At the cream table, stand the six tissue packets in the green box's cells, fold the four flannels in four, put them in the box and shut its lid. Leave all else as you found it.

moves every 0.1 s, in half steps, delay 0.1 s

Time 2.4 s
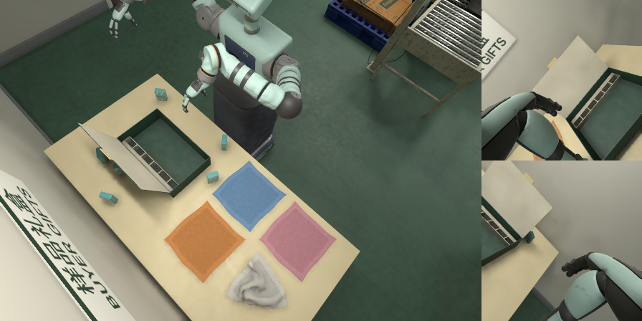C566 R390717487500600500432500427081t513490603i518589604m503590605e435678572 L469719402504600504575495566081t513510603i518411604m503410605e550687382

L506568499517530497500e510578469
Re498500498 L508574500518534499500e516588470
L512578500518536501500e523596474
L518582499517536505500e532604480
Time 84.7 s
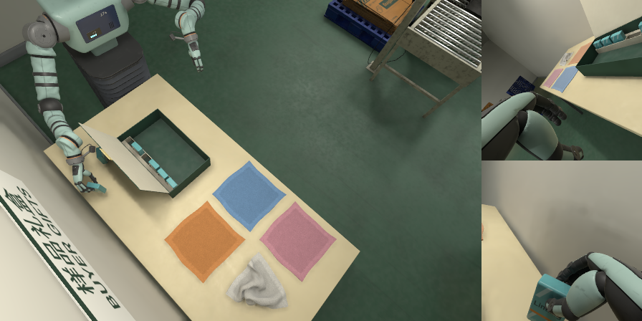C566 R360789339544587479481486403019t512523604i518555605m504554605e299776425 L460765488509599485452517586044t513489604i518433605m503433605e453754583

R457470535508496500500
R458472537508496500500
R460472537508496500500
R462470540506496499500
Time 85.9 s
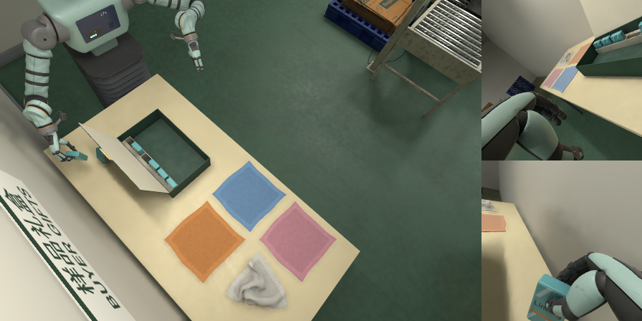C566 R340773369548588497493500400019t512523604i518555605m504554605e278781433 L460765488509599485452517586044t513489604i518433605m503433605e453754583

R503490560509486496500
R507494558509486496500
R512496557509486496500
R516498556511484496500
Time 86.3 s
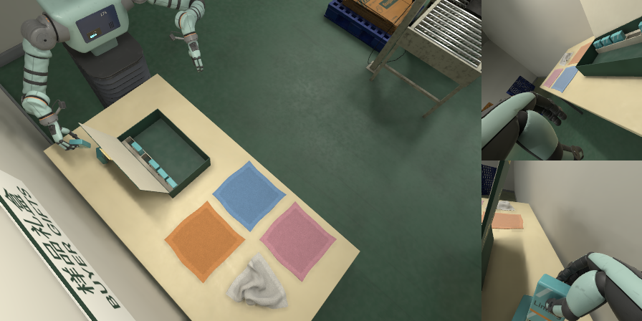C566 R341772382550586506504505400019t512523604i518555605m504554605e274782436 L460765488509599485452517586044t513489604i518433605m503433605e453754583

R518500556511484496500
R520502555511484496500
R522502553511484496500
R525502552511486496500
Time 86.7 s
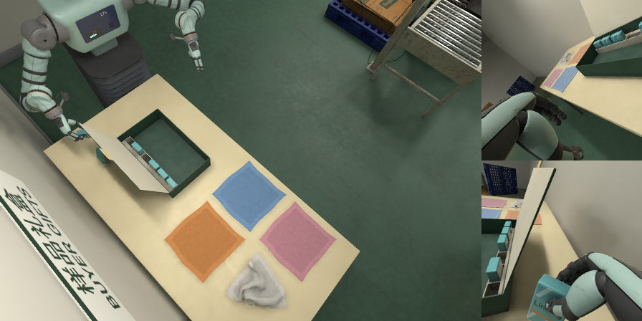C566 R347772396551584520517513402019t512523604i518555605m504554605e272782438 L460765488509599485452517586044t513489604i518433605m503433605e453754583

R529504552509486496500e511510504
R531504551509486494500e517512505
R534502547509488496500e518508501
R537502544509488496500e521506498
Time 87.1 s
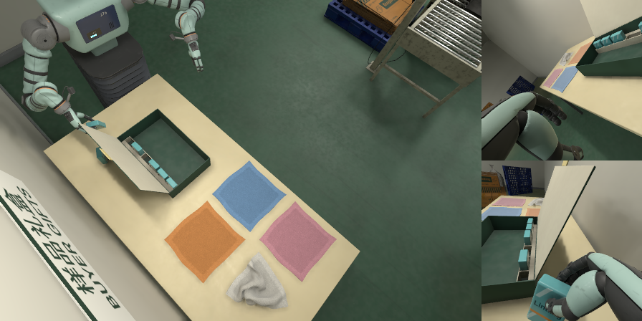C566 R353774405551581530526518405019t512523604i518555605m504554605e273784438 L460765488509599485452517586044t513489604i518433605m503433605e453754583

R541502540507490495500t502508499e527508497
R544500537505494495500e533508496
R548496527503498494500e542508496
R552492518501502494500e548508495
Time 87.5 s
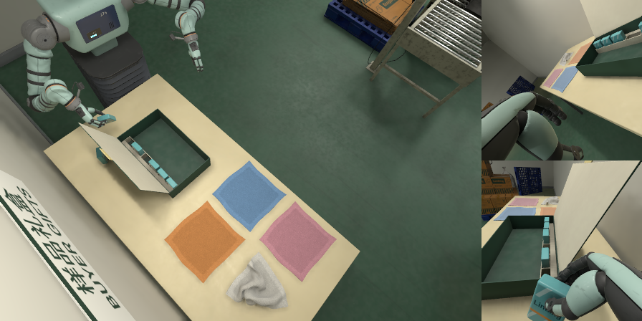C566 R363774414552577536532522408019t513523605i518554605m504554605e279785438 L460765488509599485452517586044t513489604i518433605m503433605e453754583

R554488506497506493500e552506494
R554486494493512495500e556504496
R550484485491516494500e556502496
R547482478489520496500
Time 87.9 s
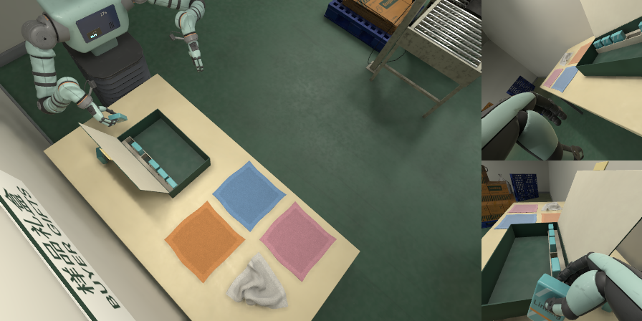C566 R375772414557576530527518405019t513523605i518555605m504554605e290786436 L460765488509598485452517586044t513489604i518433605m503433605e453754583

R544482472487522495500
R541482467486524497500
R539484467486526499500
R537484466486526499500
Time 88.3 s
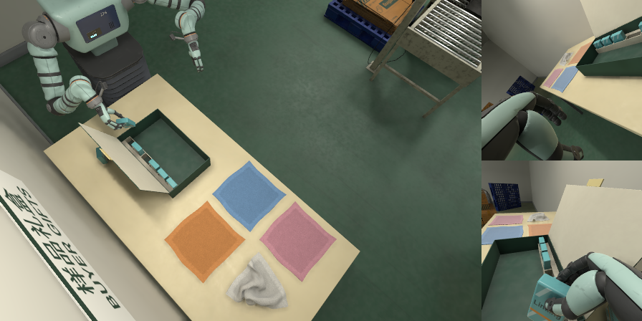C566 R385769406562577513511508401019t513523605i518555605m504554605e301785434 L460765488509599485452517586044t513489604i518433605m503433605e453754583

R535486466485528501500
R533490466485528503500
R531492467487528504500
R528494469489528506500
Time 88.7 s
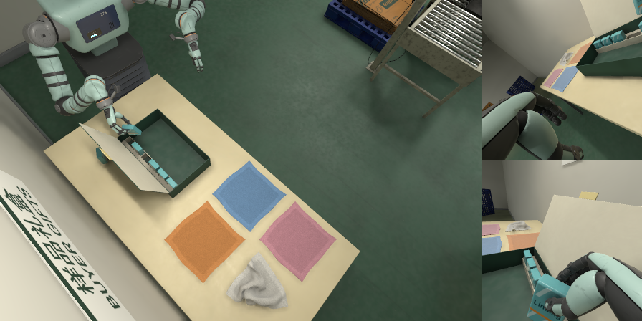C566 R394767397561579492490498401019t513523605i518555605m504554605e312783433 L460765488509599485452517586044t513489604i518433605m503433605e453754583

R526498470489528506500
R523502474491530506500
R521504475492530509500
R520506479492528509500
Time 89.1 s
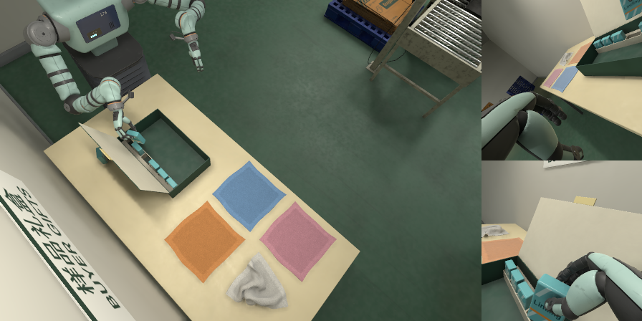C566 R400768390551581472466489407019t513523605i518555605m504554605e326779434 L460765488509599485452517586044t513489604i518433605m503433605e453754583

R518510481494528509500e544480506
R518512481496528509500e546478507
R516514483498530510500t500508498i499495499e549478511
R513516484498530510500e548476515
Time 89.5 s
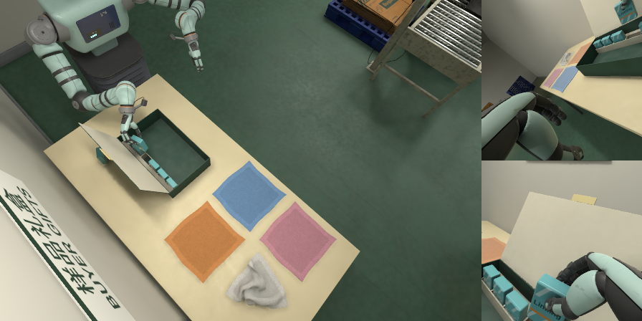C566 R404771385537584460447483417019t513523605i518555605m504554605e336775436 L460766488509599485452517586044t513489604i518433605m503433605e453754583

R513516486500528508500e548472515
R512516488500526508500
R508514491500522508500
R505510493501516504500
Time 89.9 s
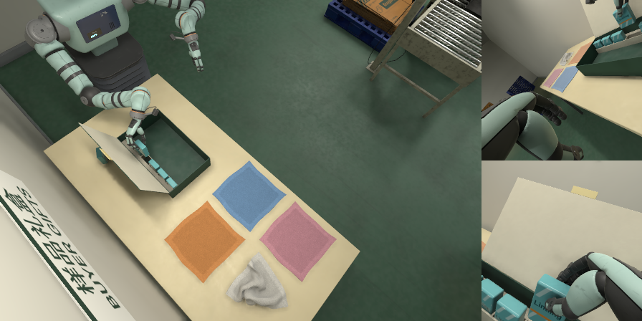C566 R407775382523586454434479427019t513523605i517555605m503554605e344770439 L461765488509599485452517586044t513489604i518433605m503433605e453754583

R501504496500508502500
hold
hold
hold
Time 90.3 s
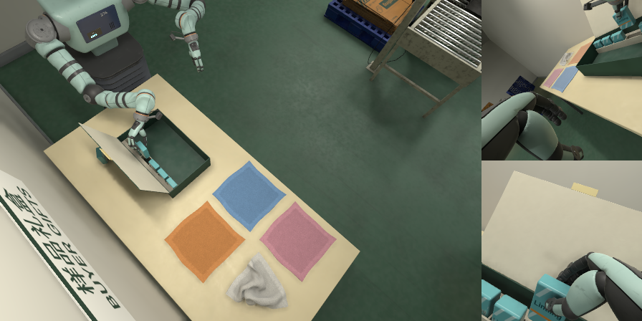C566 R407777381519586453431478431019t513523605i517555605m503554605e347767440 L461765488508599485452517586044t513489604i518433605m503433605e453754583

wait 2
R496502499500498498500
R494506499501496496500
R494508499501496496500
R496506499501496496500
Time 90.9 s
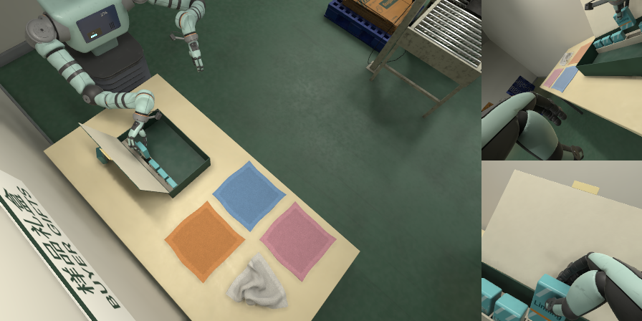C566 R407778381521586453432479430019t513523605i517555605m503554605e346768440 L461766488508599485452517586044t513489604i518433605m503433605e453754583

R496508499
R496508499500498498500
R496508499
R496508501
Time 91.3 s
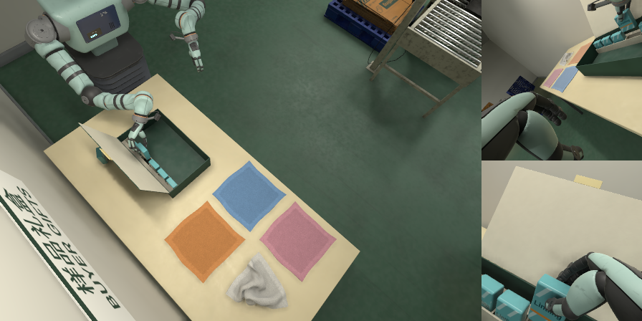C566 R407780381524586454433480429019t513523605i517555605m503554605e344770440 L461765488508599485452517586044t513489604i518433605m503433605e453754583

R496508501
R498508500
R498508500
R496508501
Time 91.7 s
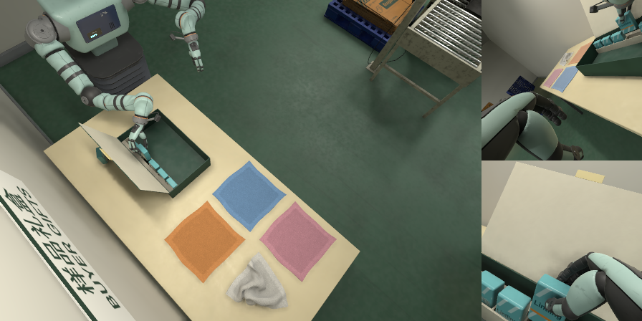C566 R407782380524586454433481428019t513523605i517555605m503554605e344771440 L460765488508599485452517586044t513489604i518433605m503433605e453754583

R496508501
R498508500
R498508500
R496508501
